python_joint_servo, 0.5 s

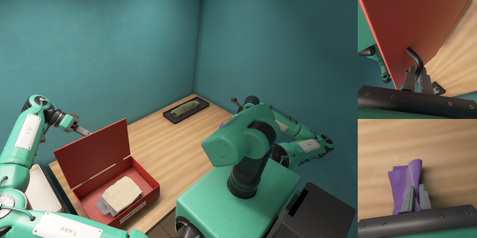R joints 132 113 -117 134 80 -89 24, 380 -496 86, 37 2 -93, -1 -100 -3, 10. L joints 108 38 -97 70 -29 101 -37, 606 186 275, -48 -58 -66, 81 0 -58, 10. Torso joints 544. Base. Camera -63 374 841, 56 -56 -61, -69 -72 3
right.servo_j([2.311, 1.969, -2.034, 2.336, 1.401, -1.561, 0.420])
right.gripper.move(0.010)
left.servo_j([1.892, 0.670, -1.698, 1.226, -0.498, 1.770, -0.652])
left.gripper.move(0.010)
torso.move(0.544)
base.move(0.000, 0.000, 0.000)

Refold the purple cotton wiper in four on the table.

right.servo_j([2.321, 1.933, -2.006, 2.350, 1.450, -1.581, 0.471])
right.gripper.move(0.007)
left.servo_j([1.895, 0.670, -1.698, 1.223, -0.496, 1.770, -0.646])
left.gripper.move(0.008)
